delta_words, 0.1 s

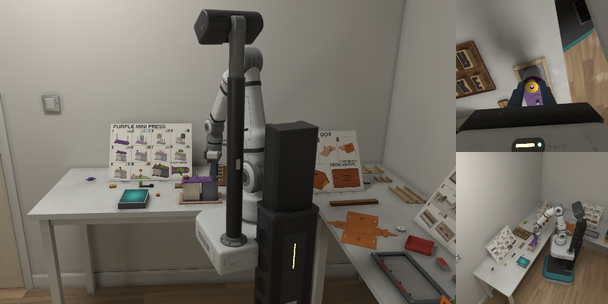R -53 594 1537, 1 100 0, -15 0 -99, 33. Base. Camera 711, 0 30 95, 100 -1 0

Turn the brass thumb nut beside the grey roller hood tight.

R right 0 ccw 31 B500500500
